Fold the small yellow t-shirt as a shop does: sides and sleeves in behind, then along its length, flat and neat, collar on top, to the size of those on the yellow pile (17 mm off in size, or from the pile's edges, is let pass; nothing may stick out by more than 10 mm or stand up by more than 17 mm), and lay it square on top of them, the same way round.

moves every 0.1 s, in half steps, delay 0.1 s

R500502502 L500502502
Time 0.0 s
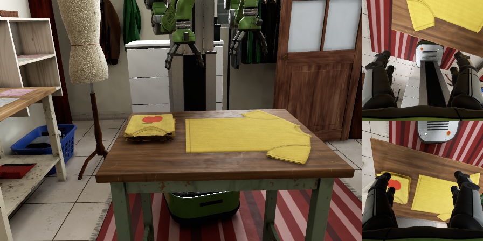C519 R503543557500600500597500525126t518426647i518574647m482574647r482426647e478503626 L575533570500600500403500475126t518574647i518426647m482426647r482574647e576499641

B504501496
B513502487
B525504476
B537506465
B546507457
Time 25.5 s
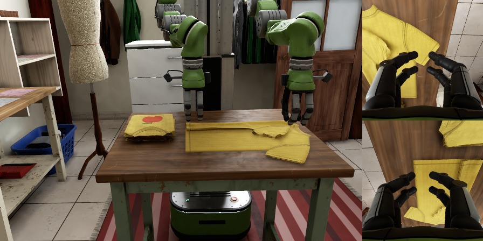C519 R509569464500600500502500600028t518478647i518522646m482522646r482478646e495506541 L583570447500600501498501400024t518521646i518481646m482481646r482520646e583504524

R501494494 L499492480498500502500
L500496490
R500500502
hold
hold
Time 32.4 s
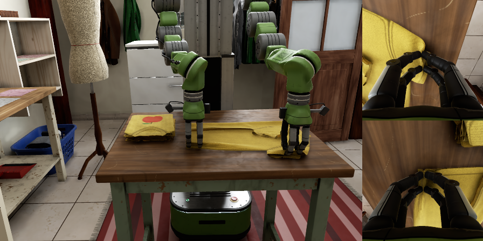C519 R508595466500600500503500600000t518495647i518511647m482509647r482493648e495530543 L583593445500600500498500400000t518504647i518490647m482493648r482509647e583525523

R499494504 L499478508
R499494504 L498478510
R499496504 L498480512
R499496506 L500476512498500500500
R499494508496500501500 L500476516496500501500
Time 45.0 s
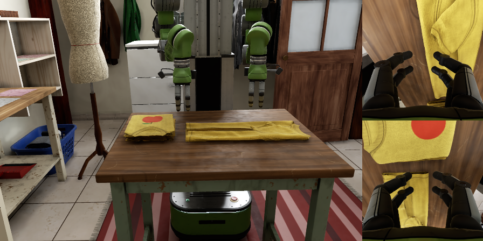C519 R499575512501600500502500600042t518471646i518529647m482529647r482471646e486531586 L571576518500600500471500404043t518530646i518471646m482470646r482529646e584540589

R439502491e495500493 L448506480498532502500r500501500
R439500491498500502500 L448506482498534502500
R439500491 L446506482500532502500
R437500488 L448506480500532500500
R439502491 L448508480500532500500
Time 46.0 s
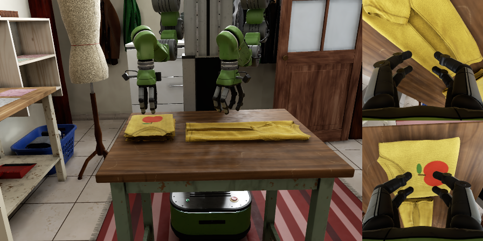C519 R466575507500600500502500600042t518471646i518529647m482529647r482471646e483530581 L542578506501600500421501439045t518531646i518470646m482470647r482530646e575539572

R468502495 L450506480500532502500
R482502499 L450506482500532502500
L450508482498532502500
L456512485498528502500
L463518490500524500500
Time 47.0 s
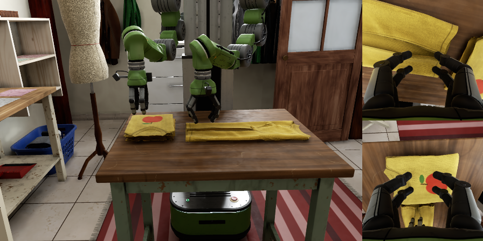C519 R459575506500600500502500600042t518471646i518529647m482529647r482471646e481530579 L518585498501600500401501488045t518531646i518470646m482469647r482530646e562537560

L469520493500520500500
L483512495498514500500
L496504499
L502502502500500502500
hold
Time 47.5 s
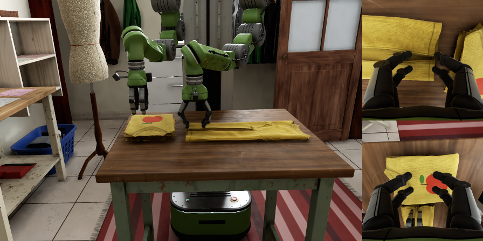C519 R459575506500600500502500600042t518471646i518529647m482529647r482471646e481530579 L511589496501600500400501503045t518531646i518470646m482469647r482530646e558536557

hold
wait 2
R502502500 L502500500
hold
R504500501 L504500501
hold
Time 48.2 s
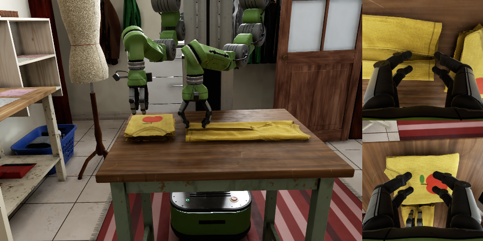C519 R459575506500600500502500600042t518471646i518529647m482529647r482471646e481530579 L511588496501600500400501502045t518531646i518470646m482469647r482530646e558536557

hold
R502502502
L502508502
L504518503
L506524501
L508526501
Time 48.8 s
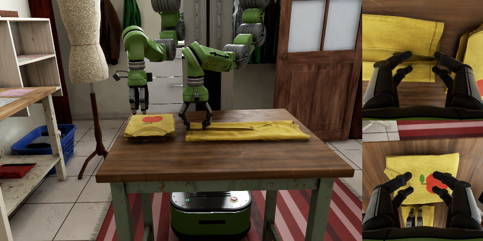C519 R460575506500600500502500600042t518471646i518529647m482529647r482471646e481530579 L512591496501600500400501502045t518531646i518470646m482469647r482530646e558537557

L506522503
L504514503
L502510502
L502508502
L502508502
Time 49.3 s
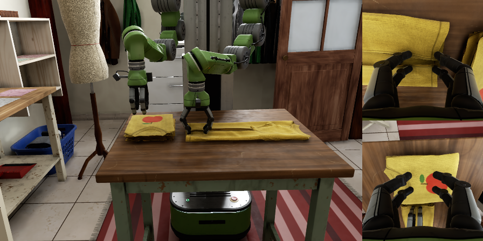C519 R460575506500600500502500600042t518471646i518529647m482529647r482471646e481530579 L513595496501600500400501502045t518531646i518470646m482469647r482530646e559539558

L502508502r500501501
L500508502
Li500499500
Li500499501r500502501
Lr500503501
hold
L504508501t500497500i500503500m500504500r500497500
L506508501t500496500i500505500m500505500r500495500
L508508501t500496500i500505500m500505500
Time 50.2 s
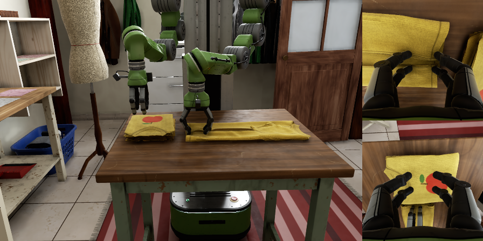C519 R460575506500600500502500600042t518471646i518529647m482529647r482471646e481530578 L513595496500600500400500502044t518530646i518470647m482469647r482529647e559539558

L510508503t500496500i500505500m500505500r500495500
L510508503t500496500i500505500m500505500r500495500
L510508502t500496500i500505500m500505500
L510506502t500496500i500505500m500505500r500495500
L510506503t500496500i500505500m500505500r500496500
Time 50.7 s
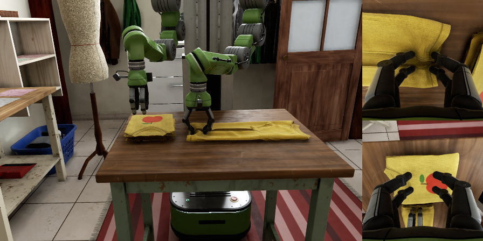C519 R460575506500600500502500600042t518471646i518529647m482529647r482471646e481530578 L514595496500600500400500502030t518523646i518478646m482477646r482522646e560539558

L510508503t500496500i500505500m500505500r500496500
L510508502t500496500i500504500m500505500r500496500
L510506502t500496500i500504500m500505500r500496500
L510506503t500496500i500504500m500505500r500496500
L510508503t500496500i500504500m500505500r500496500
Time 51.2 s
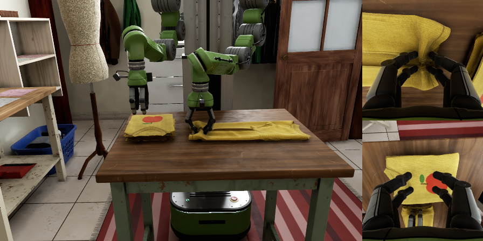C519 R460575506500600500502500600042t518471646i518529647m482529647r482471646e481530578 L516595496500600500400500502019t518518646i518484646m482483646r482518646e561539559

L510508502t500495500i500504500m500505500r500496500
Lt500495500i500504500m500505500r500495500
L506508503t500495500i500504500m500505500
Lt500495500i500504500m500505500r500495500
Lt500494500i500505500m500505500r500495500
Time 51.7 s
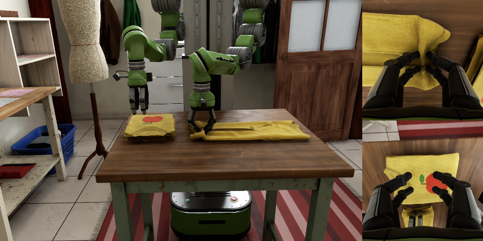C519 R460575506500600500502500600042t518471646i518529647m482529647r482471646e481530578 L517595496500600500400500502009t518513647i518488646m482489647r482515647e562540559

L504508503t500494500i500505500m500506500r500494500
Lt500499499i500506499m500506499r500493499
Li500502499m500507499r500492499
Lm500508499r500497499
Lt500488495i500514494m500514493r500485493
Lt500477489i500529484m500530482r500469483
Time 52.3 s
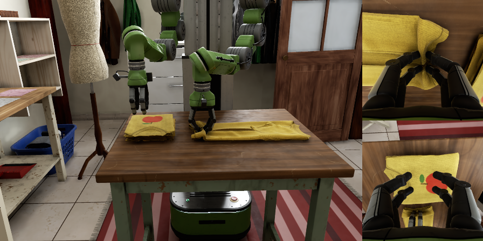C519 R460575506500600500502500600042t518471646i518529647m482529647r482471646e481530578 L518595496500600500400500502006t518512647i518490647m482493648r482513648e562540559

Lt500468481i500541471m500541468r500457470
Lt500468480i500542470m500542467r500456469
hold
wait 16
L504498503
L504488503
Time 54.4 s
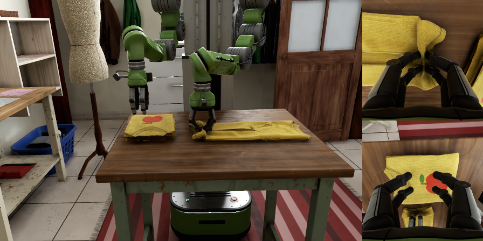C519 R460575506500600500502500600042t518471646i518529647m482529647r482471646e481530578 L518595496500600500400500502003t518509646i518491646m482494647r482512647e562540559

L504482501
L506480501
L508478501
L508478501
L508476501
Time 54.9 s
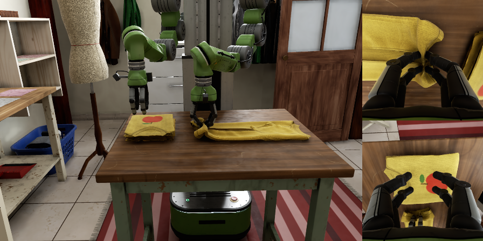C519 R460575506500600500502500600042t518471646i518529647m482529647r482471646e481530579 L519589496500600500400500502003t518509647i518491646m482494647r482512647e562538559

L510476502
L514474500500500502500
L516474500499500504500
L518474501499500504500
L518474503501500504500
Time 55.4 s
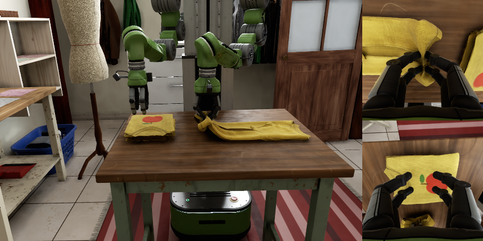C519 R460575506500600500502500600042t518471646i518529647m482529647r482471646e481530578 L522582496498600500400498502003t518509647i518491646m482494647r482512647e564536560

L520472501501500506500
L522472499499500506500
L526474502499500506500
L528474502501500506500
L530476501501500506500
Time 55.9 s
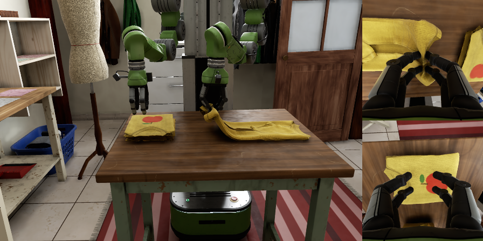C519 R460575506500600500502500600042t518471646i518529647m482529647r482471646e481530578 L528574496493600500400493503003t518510647i518491646m482494647r482512647e568534561

L532476501501500504500
L534478501501500504500
L536480501501500506500
L538480500499500506500
L540482500499500506500
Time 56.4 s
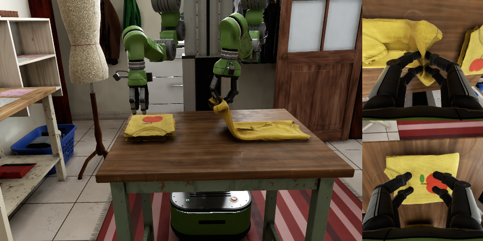C519 R460575506500600500502500600042t518471646i518529647m482529647r482471646e481530578 L537567496487599500401487502003t518510647i518491646m482494647r482512647e572532563

Re500498498 L540484500501500506500e519478507
L542486500501500506500
L544488501501500506500
L540492500499500506500m500541468
L526496500499500504500
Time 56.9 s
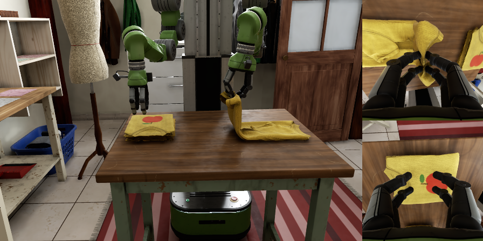C519 R460575506500600500502500600042t518471646i518529647m482529647r482471646e481530578 L549562495480598500402480503003t518510647i518491646m482494647r482512647e578528566

hold
hold
hold
hold
hold
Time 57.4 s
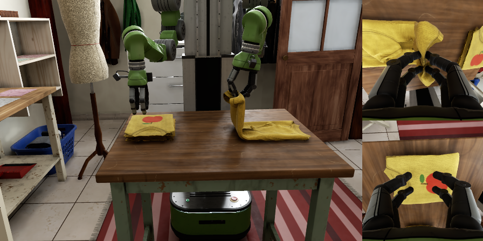C519 R460575506500600500502500600042t518471646i518529647m482529647r482471646e481530578 L550562495480598500402480502003t518510647i518491646m482494647r482512647e579528566

hold
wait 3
L520500501499500504500
L540498502499500506500
L546498501499500506500
L546500501501500506500
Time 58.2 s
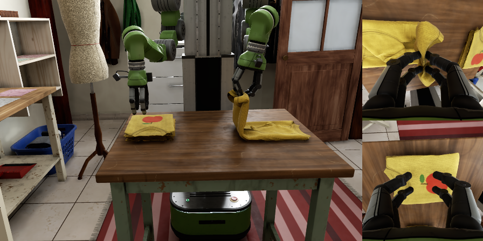C519 R460575506500600500502500600042t518471646i518529647m482529647r482471646e481530578 L555561495477597500403477503003t518510647i518491646m482494647r482512647e580528566

L546504501501500508500
L544508501499500506500
L544510501499500506500
L542510500501500506500
L542514500501498506500
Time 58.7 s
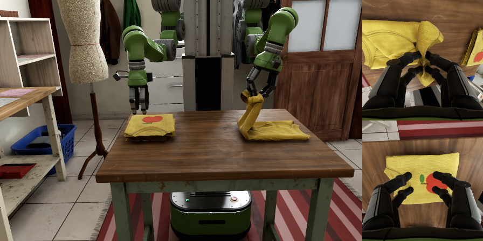C519 R460575506500600500502500600042t518471646i518529647m482529647r482471646e481530578 L568563494471596500404471503003t518510647i518491646m482494647r482512647e584528568

L540516500499498506500
L538518500499500506500
L536520501499500506500
L534522501499500506500
L532522501499500506500
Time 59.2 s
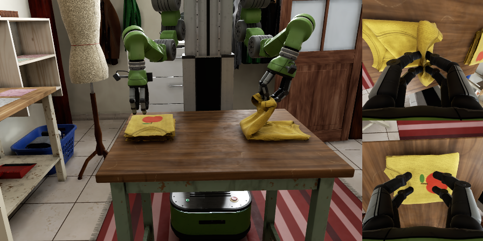C519 R460575506500600500502500600042t518471646i518529647m482529647r482471646e481530578 L579567494464593500407464502003t518510647i518492646m482494647r482512647e588529567

L528524500501500506500
L528524500501500506500
L526526502499500506500
L522524501499500504500
L520526501499500504500
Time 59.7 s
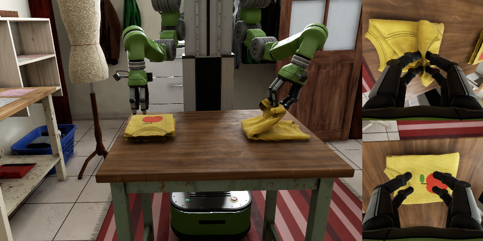C519 R460575506500600500502500600042t518471646i518529647m482529647r482471646e481530578 L586574494459591501409459502003t518510647i518492646m482495647r482512647e591531566

L520526501499500506500
L516526500499500506500i500540471
L514524500499500504500
L514524502499500504500
L510524502499500504500
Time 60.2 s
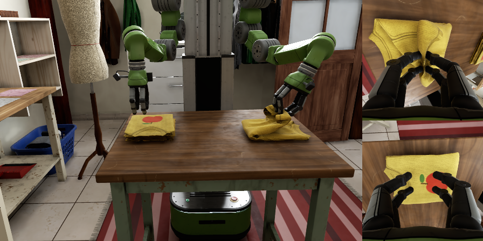C519 R460575506500600500502500600042t518471646i518529647m482529647r482471646e481530578 L590579493455590501411455502002t518510647i518492645m482495647r482512647e593533565

L508524501499500504500
L508524501499500504500
L506520501499498504500
L506520501499498504500
L504518503499500504500
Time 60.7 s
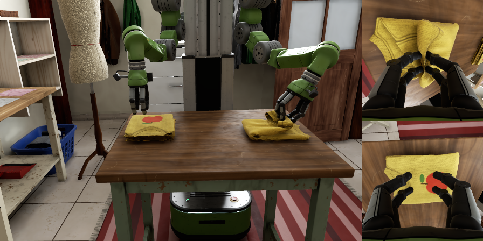C519 R460575506500600500502500600042t518471646i518529647m482529647r482471646e481530578 L592586493451587501413451502002t518510647i518492645m482495646r482512647e595535565

L504516503
L502510500
L500506502
hold
hold
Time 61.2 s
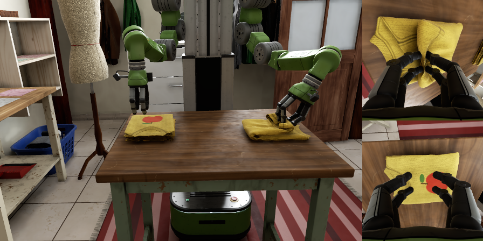C519 R460575506500600500502500600042t518471646i518529647m482529647r482471646e481530578 L593588493451587501413451502002t518510647i518492645m482495646r482512647e595536564

hold
hold
hold
L498500502
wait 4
L500502500500500498500t500474484i500534478m500534475r500462475
L502500500501500496500t500496495i500509494m500508492r500487491
